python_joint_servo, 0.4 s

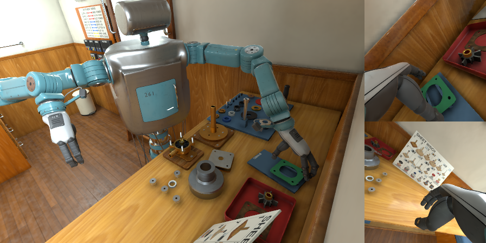R joints 129 87 -106 130 -106 73 -135, 437 -360 1043, 0 0 -100, 100 -1 0, 33, tips 15 23 125, 24 71 125, 7 71 125. L joints 99 32 -109 66 65 -49 59, 690 263 891, 0 0 -100, -99 -17 0, 96, tips 15 12 123, 24 -106 124, 6 -106 125. Torso joints 275. Base. Camera 959 -231 1397, -78 33 -54, 44 89 -9
right.servo_j([2.248, 1.525, -1.857, 2.267, -1.846, 1.271, -2.352])
right.gripper.move(0.033)
right.move_thumb(0.015, 0.023, 0.125)
right.move_index(0.024, 0.071, 0.125)
right.move_middle(0.007, 0.071, 0.125)
left.servo_j([1.721, 0.565, -1.896, 1.149, 1.142, -0.851, 1.022])
left.gripper.move(0.096)
left.move_thumb(0.015, 0.012, 0.123)
left.move_index(0.024, -0.106, 0.124)
left.move_middle(0.006, -0.106, 0.125)
torso.move(0.275)
base.move(0.000, 0.000, 0.000)

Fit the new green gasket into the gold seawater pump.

right.servo_j([2.244, 1.524, -1.861, 2.266, -1.851, 1.266, -2.351])
right.gripper.move(0.034)
left.servo_j([1.689, 0.542, -1.944, 1.128, 1.096, -0.811, 1.072])
torso.move(0.277)
